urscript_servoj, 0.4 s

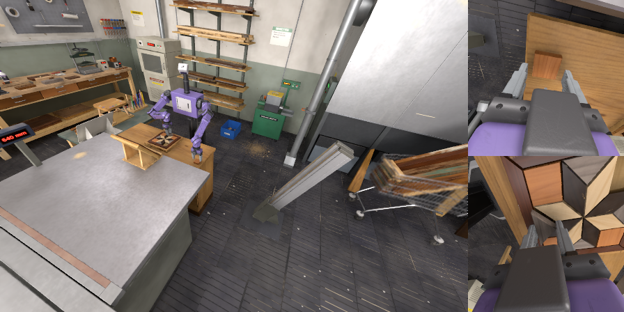R joints 57 16 116 102 5 142 108, 431 0 72, 0 0 -100, 100 0 0, 37. L joints 104 38 35 44 -23 -82 16, 622 477 50, 0 0 -100, 1 -100 0, 66. Torso joints 740. Base. Camera 1637 1173 1115, -73 -24 -64, -39 92 10
servoj([0.9972, 0.2737, 2.0221, 1.7799, 0.0909, 2.4784, 1.8865]) # right
rq_move(156) # right
servoj([1.8099, 0.6626, 0.6159, 0.7637, -0.4088, -1.4283, 0.2789]) # left
rq_move(75) # left
set_torso([0.740])
set_base([0.000, 0.000, 0.0000])

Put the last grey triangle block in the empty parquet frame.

servoj([0.9604, 0.2726, 2.0184, 1.7699, 0.0768, 2.4423, 1.8951]) # right
rq_move(181) # right
servoj([1.7631, 0.6545, 0.6154, 0.7451, -0.4096, -1.3855, 0.2537]) # left
set_base([0.000, 0.000, 0.0001])
